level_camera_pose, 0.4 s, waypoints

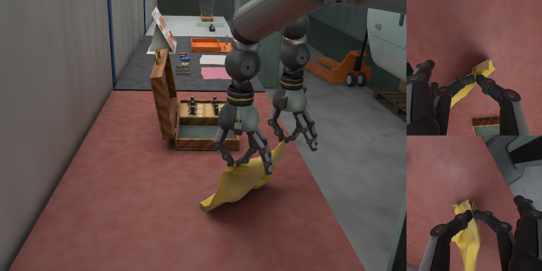R 242 460 1067, -1 100 0, 86 0 -51, 0, tips 0 -10 144, 23 77 145, 0 6 145, -23 89 140. L 87 440 873, -1 100 0, -99 -1 17, 0, tips 0 12 143, 23 -77 145, 0 -5 144, -23 -77 145. Base. Camera 611, 1 40 92, 100 -2 0
R560615517499600500586500449000t500500500i500500500m500500500r500500500 L522610468499600500401499517000t500500500i500500500m500500500r500500500 B500500500

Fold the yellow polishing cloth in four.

R562595524500600500595500470000t500522488m500468479r500501499 L540592467500600500400500509000t500481490i500499500m500528483r500499500
